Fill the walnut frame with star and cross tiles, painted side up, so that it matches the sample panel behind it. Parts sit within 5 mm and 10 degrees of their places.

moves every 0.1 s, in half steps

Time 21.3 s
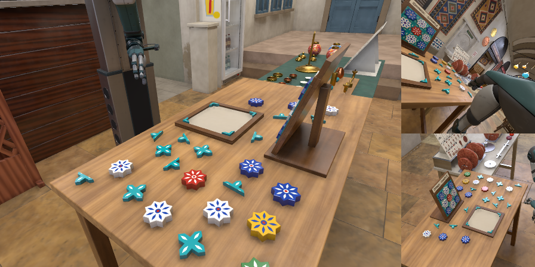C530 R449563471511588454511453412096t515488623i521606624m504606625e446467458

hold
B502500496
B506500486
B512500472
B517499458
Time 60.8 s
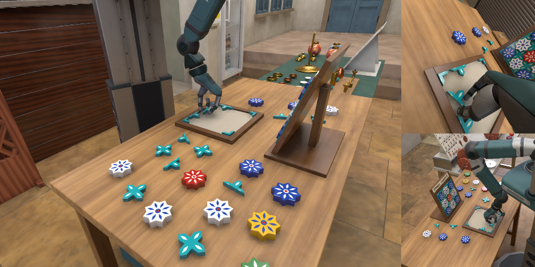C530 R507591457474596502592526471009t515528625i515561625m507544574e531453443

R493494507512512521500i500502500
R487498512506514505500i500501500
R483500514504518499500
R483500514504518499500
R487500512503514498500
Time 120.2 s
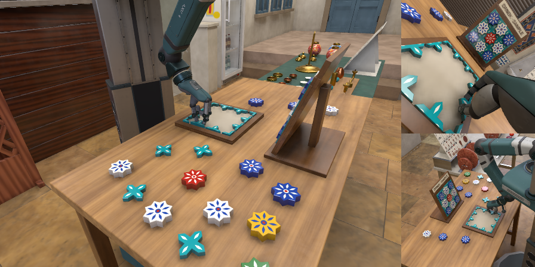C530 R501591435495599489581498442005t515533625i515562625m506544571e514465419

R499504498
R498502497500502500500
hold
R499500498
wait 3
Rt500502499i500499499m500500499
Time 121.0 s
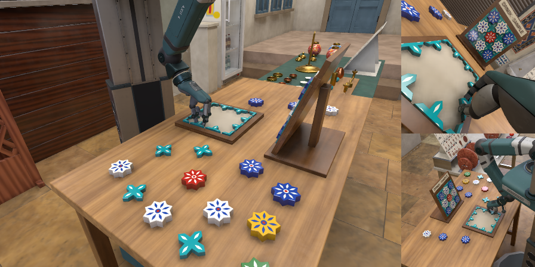C530 R501592434495599489581498441005t515533625i515562625m506544571e513466419

R500498500t500501500i500499500m500500501
R500494500t500498500i500502500m500500501
R500492500t500495500i500504500m500500501
R500484500t500492500i500506500
R499474498t500494500i500504500m500500501
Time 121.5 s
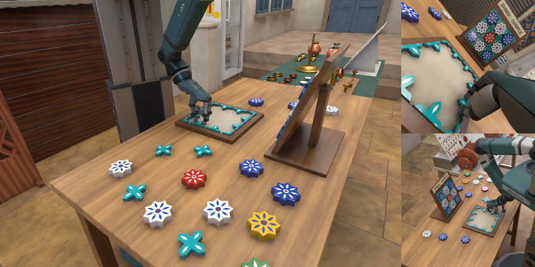C530 R501590434495599489581498441011t515529625i515566625m506544571e513464419

R499466488497500502500t500497500m500500502
R500460473495500504500
R500464453492498506500m500500502
R500470436487496509500
R500482421485496511500
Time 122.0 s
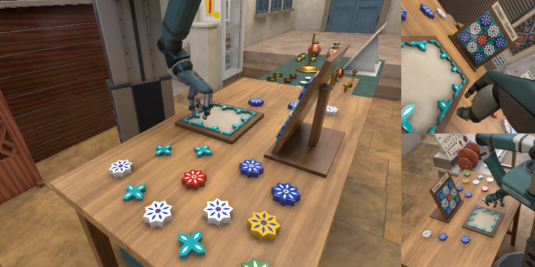C530 R501580425490598483582498442015t515526625i515568625m506544574e509452413

R500494411484494512500
R499500407482494513500
R498502408482494513500
R498502415483494510500
R498500425484494509500
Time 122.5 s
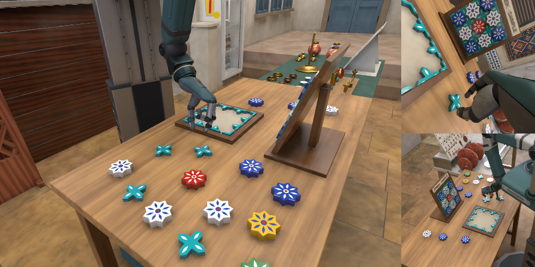C530 R501580401482593467585498447015t515526625i515568625m506544574e499447406

R497504445487496507500
R499510464494498505500
R499508481497498502500
hold
hold
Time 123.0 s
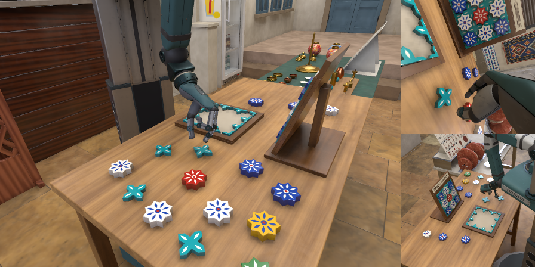C530 R500581392479590461586498449015t515526625i515568625m506544574e496447404

hold
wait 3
R500516500
R500532500
R500542500
R500542500
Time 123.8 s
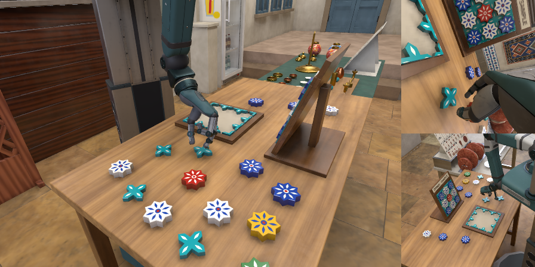C530 R500587392479590461586498449015t515526625i515568625m506544574e496453404

R501536502
R500528503
R500518500
R500510500
R500506500
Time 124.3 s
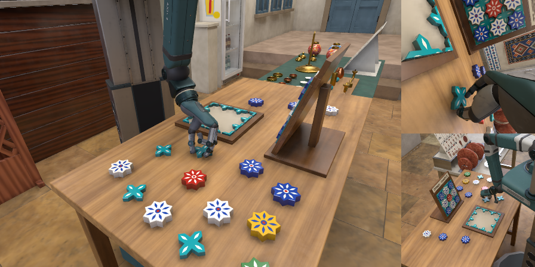C530 R500594392479590461586498449015t515526625i515568625m506544574e496460404

hold
hold
Rt501506500i500495500
hold
Ri500495500
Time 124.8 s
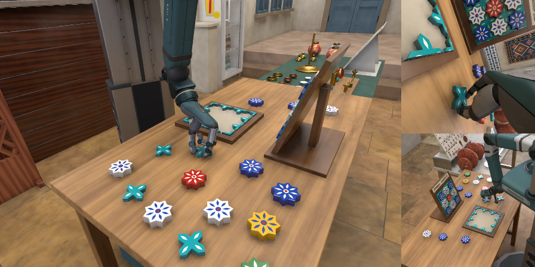C530 R500594392479590461586498449009t515530625i516564626m506544574e496460404

Rt500506500i500494500
Rt500506500i500495500
Ri500494500
R500500500t501504499i501496499
Rt501504498i501495498m500500497
hold
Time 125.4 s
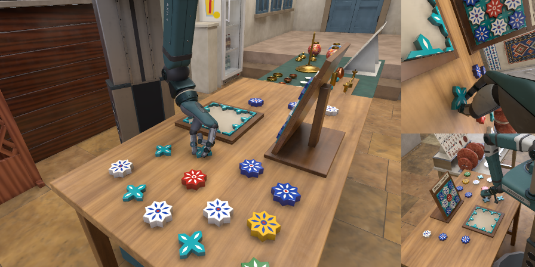C530 R500594392479590461586498449005t515532625i516561626m506544574e496460404

R500500500503504498500m500500497
R499498498508510494500m500500497
R499498496515518489500
R499498496519526486500
R498498494522534482500
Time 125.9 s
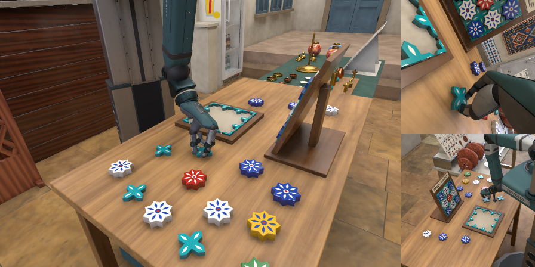C530 R500594392481593470581498441005t515532624i516560625m507544569e495457404

R498498494524540478500
R496498495522544476500
R495500496520546473500
R495500496519548472500
R495500496516546471500
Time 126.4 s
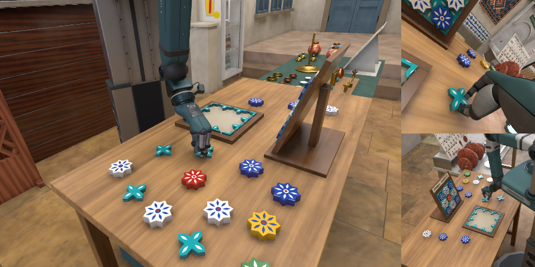C530 R500594392498600497548498412005t515532624i516560625m507544569e491455402

R495500496512542472500
R493500497508536474500
R494500499506528481500
R496500501503518488500
R498488501501508494500
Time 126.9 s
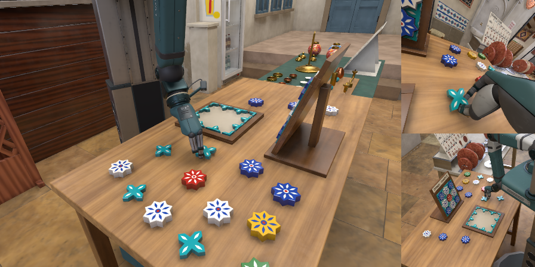C530 R500594391518598502519499402005t515532624i516560625m507544569e489457401

R500472503
R505462511498494501500
R512458523498488504500
R522458544497480507500
R532462561497470510500
